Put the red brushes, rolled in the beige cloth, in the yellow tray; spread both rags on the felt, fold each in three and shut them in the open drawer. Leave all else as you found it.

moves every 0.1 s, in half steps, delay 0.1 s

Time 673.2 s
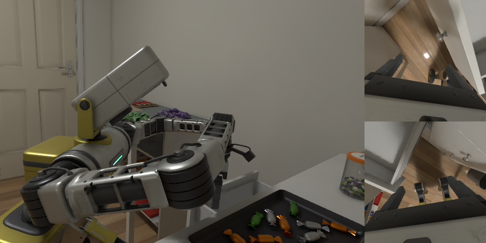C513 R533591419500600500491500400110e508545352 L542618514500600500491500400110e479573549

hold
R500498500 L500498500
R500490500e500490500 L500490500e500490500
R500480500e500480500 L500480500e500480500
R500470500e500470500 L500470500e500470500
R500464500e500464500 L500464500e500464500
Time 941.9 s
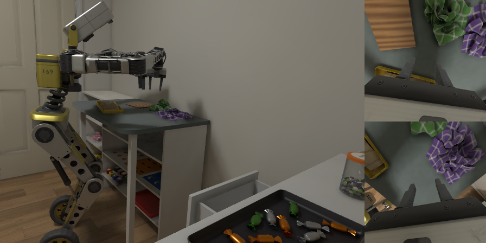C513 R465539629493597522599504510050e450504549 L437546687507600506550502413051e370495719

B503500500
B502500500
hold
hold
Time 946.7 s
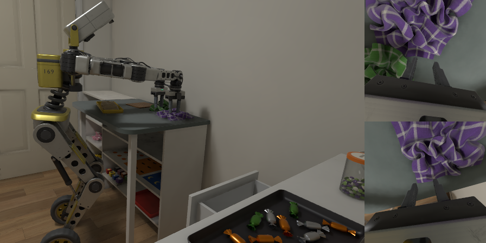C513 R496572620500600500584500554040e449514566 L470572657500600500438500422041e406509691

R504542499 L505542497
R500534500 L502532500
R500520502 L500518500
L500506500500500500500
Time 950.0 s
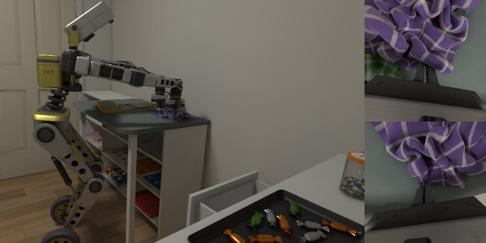C513 R497582620500600501584499554002e447519568 L471582656501600500434500425003e407514688

L497508503500500502495
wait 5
L499510504
hold
hold
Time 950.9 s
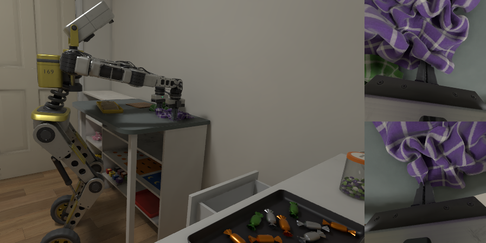C513 R497582620501600501584499554002e447519568 L471582656500600499434499425002e407514688

L499508504
hold
hold
hold
hold
hold
hold
hold
L499506504
R500510500
hold
R500508500 L500508502
hold
hold
hold
hold
hold
hold
hold
hold
hold
hold
hold
hold
R500510500
hold
R500508500
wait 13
R494486490500496500500 L485484501504504499500
R490464481501492496500 L472462498507508497500
R489446475503490495500 L466444495505510495500
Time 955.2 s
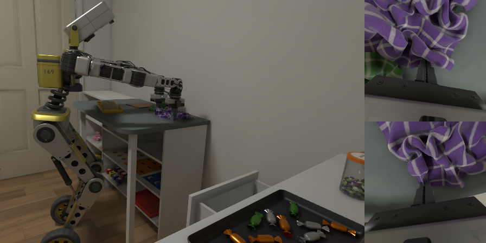C513 R497581619501600501583499556002e448519566 L469580656501600501433501426002e407513689

R487442477503490495500 L467442493505510495500
R483438474505494495500 L465438492507508495500
R481432473506496493500 L459434489508506493500
R478430469506496493500 L456430488508506493500e481456522
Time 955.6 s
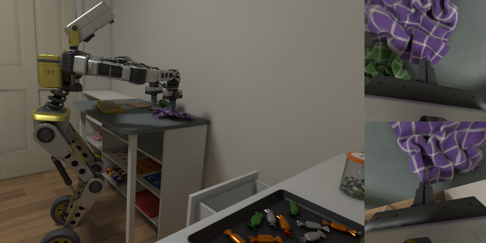C513 R493568613506600504579493560002e451515552 L462567654505600506428508431002e403506695

R478430471506496493500 L455430490508506493500e479452520
R478432469506496493500e498468442 L457430489508504493500e480454516
R480432469506496491500 L457432489506504493500e480460514
R480430471508496492500 L457430489508504493500e484460509
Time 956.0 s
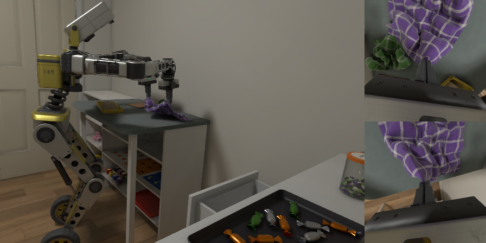C513 R489553607512599509577485562002e451509539 L452552652512599511426516434002e399497700

R480430471508496493500 L457430489508504493500e485458505
R481428473506498493500 L466428486508504493500
R484426478506500491500 L476426489508502492500
R485424482508500492500 L480424489508500492500
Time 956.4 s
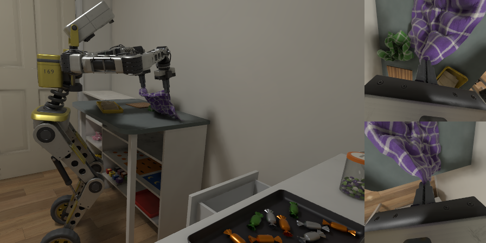C513 R485537601517597514575477563002e450503529 L444537649517597515426523437002e395488701

R487424483508500492500 L478426489508500492500
R488426481506500491500 L478426489508500492500
R486426480506500491500 L478424489508500492500e485450484
R486424480508500492500 L480424489508500492500e475436482
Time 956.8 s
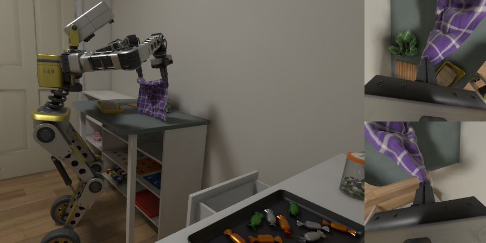C513 R482521597524595520573469561002e448497524 L439521647524595521428532439002e393479699

R487428483508500492500 L482430490506500491500e473438482
R492456488 L489456494
R497486497 L496486499502500498500
hold
